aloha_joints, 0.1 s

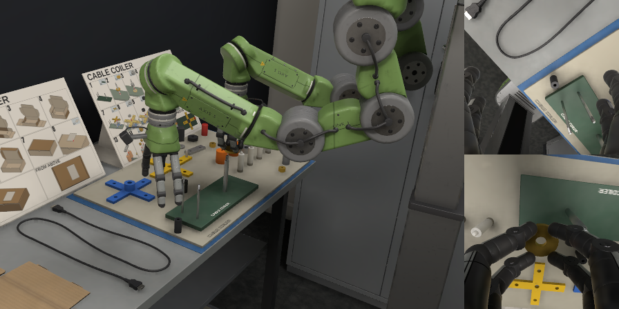R joints -26 -22 71 65 117 151 52, 426 -34 141, 0 -1 -100, 0 100 -1, 10, tips 20 -12 146, 18 15 147, -18 14 146, -18 -15 147. L joints 15 -23 79 59 118 151 -122, 455 299 159, 0 0 -100, 71 -71 0, 126, tips 18 74 147, 18 -74 147, -18 -74 147, -18 74 147. Torso joints 776. Base. Camera -95 1259 737, 34 -85 -41, -91 -40 7
[0.265, -0.404, 1.372, 1.022, 2.054, 2.631, -2.138, 1.00, 0.018, 0.074, 0.147, 0.018, -0.074, 0.147, -0.018, -0.074, 0.147, -0.018, 0.074, 0.147, -0.446, -0.387, 1.247, 1.129, 2.037, 2.641, 0.916, 0.08, 0.020, -0.012, 0.146, 0.018, 0.015, 0.147, -0.018, 0.014, 0.146, -0.018, -0.015, 0.147, 0.776, 0.000, 0.000, 0.000]

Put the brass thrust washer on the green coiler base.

[0.265, -0.388, 1.326, 1.058, 2.043, 2.645, -2.149, 1.00, 0.018, 0.074, 0.147, 0.018, -0.074, 0.147, -0.018, -0.074, 0.147, -0.018, 0.074, 0.147, -0.504, -0.278, 1.257, 1.011, 2.049, 2.629, 0.989, 0.00, 0.018, 0.001, 0.140, 0.018, -0.005, 0.138, -0.018, -0.005, 0.137, -0.018, 0.005, 0.138, 0.781, 0.000, 0.000, 0.000]
